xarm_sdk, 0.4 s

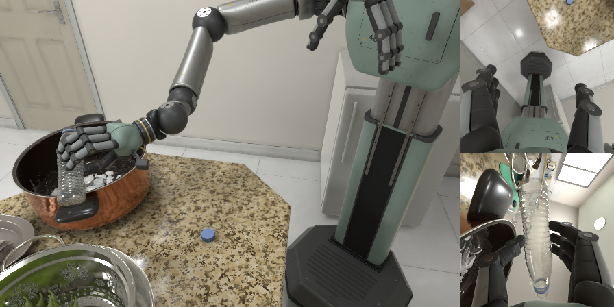R 826 -339 200, 98 -15 -11, 15 29 95, 38, tips 0 -28 144, 23 26 146, 0 28 146, -23 28 146. L 411 11 411, 0 0 -100, 0 -100 0, 126, tips 0 76 145, 23 -74 147, 0 -74 147, -23 -74 147. Camera 960 270 610, -56 -58 -59, -71 70 -2
right.set_servo_cartesian([826.2, -339.1, 200.4, 96.9, 17.8, 83.4])
right.set_gripper_position(256)
right.move_thumb(0.0, -28.0, 144.2)
right.move_index(23.0, 25.9, 146.1)
right.move_middle(0.0, 27.7, 146.2)
right.move_ring(-23.0, 27.8, 146.1)
left.set_servo_cartesian([410.8, 11.2, 411.1, -179.9, 0.2, 0.0])
left.set_gripper_position(850)
left.move_thumb(0.0, 75.7, 144.9)
left.move_index(23.0, -74.0, 146.6)
left.move_middle(0.0, -74.0, 146.6)
left.move_ring(-23.0, -74.0, 146.6)

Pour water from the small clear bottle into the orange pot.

right.set_servo_cartesian([825.7, -340.7, 200.3, 98.0, 20.5, 83.8])
right.set_gripper_position(158)
right.move_thumb(0.0, -13.9, 139.9)
right.move_index(23.0, 19.5, 144.6)
right.move_middle(0.0, 20.3, 144.6)
right.move_ring(-23.0, 20.4, 144.6)
left.set_servo_cartesian([410.7, 11.3, 411.2, -180.0, 0.1, 0.0])
